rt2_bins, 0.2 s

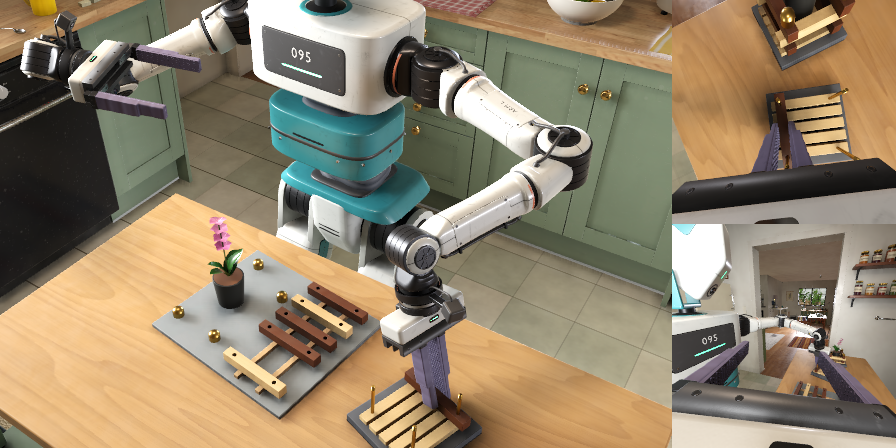R 412 -54 383, -37 93 -7, 93 35 -13, 128. L 458 513 42, 7 28 -96, 97 -25 0, 17. Base. Camera 1130 837 952, -62 -48 -61, -61 80 -1

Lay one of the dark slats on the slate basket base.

0 128 128 128 128 128 128 0 128 128 128 128 128 128 192 128 128 128
